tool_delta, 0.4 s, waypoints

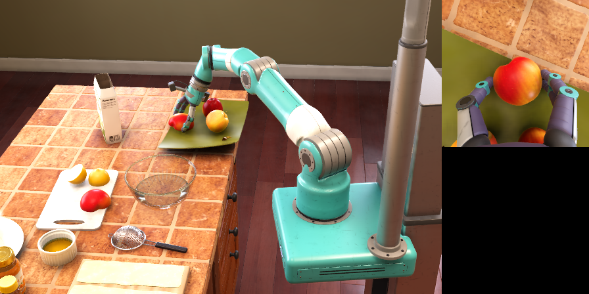R -159 1013 1774, -46 89 -7, -27 -6 96, 72, tips 0 -40 123, 10 44 124, -10 47 124. Camera 1036, -2 53 85, 100 4 0

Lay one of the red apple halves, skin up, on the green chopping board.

R499499502501500500509t500490499i500503499m500496500
